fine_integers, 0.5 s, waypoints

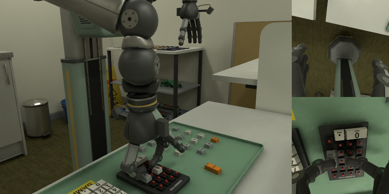R 553 -489 30, 2 7 -100, 13 99 7, 16, tips 0 -17 127, 23 102 130, 0 17 130, -23 103 129. L 399 96 276, 0 0 -100, 0 -100 0, 126, tips 0 76 145, 23 -74 147, 0 -74 147, -23 -74 147. Base. Camera 799 -881 327, -51 81 -27, 85 53 -2
55272,-48894,3025,2059,31162,1055,1641,0,-1716,12663,2303,10151,13024,0,1695,13040,-2303,10261,12907,39874,9605,27604,-31399,-9,22,12610,0,7575,14486,2303,-7407,14653,0,-7407,14654,-2303,-7407,14654,0,0,0

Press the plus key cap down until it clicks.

58586,-45413,4232,2030,31196,1137,1798,0,-1917,12894,2303,10277,12938,0,1698,13058,-2303,10233,12920,39934,9628,27604,-31389,-8,28,12610,0,7575,14486,2303,-7407,14653,0,-7407,14654,-2303,-7407,14654,7,13,6
